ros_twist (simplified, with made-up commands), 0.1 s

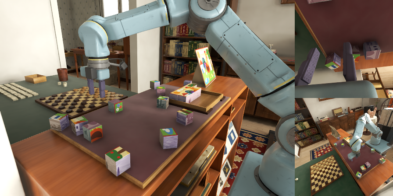R 609 197 110, -1 1 -100, -100 -2 1, 47. Base. Camera 125 559 309, 58 -74 -34, -78 -62 0

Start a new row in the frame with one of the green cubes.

twist: {linear: {x: 0.089, y: 0.250, z: -0.028}, angular: {x: -0.05, y: 0.04, z: 0.79}}
gripper: {position: 0.050}
cmd_vel: {linear: {x: 0.000, y: 0.000}, angular: {z: 0.00}}
